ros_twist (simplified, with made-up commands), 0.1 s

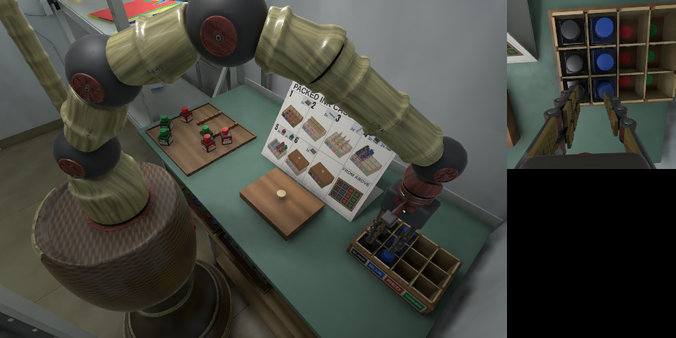R 648 -345 112, 1 -1 -100, 32 -95 1, 38. Base. Camera 230 -543 715, 23 66 -72, 94 -35 -2

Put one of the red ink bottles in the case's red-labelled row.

twist: {linear: {x: -0.080, y: 0.230, z: -0.003}, angular: {x: -0.02, y: -0.03, z: -0.14}}
gripper: {position: 0.038}
cmd_vel: {linear: {x: 0.000, y: 0.000}, angular: {z: 0.00}}
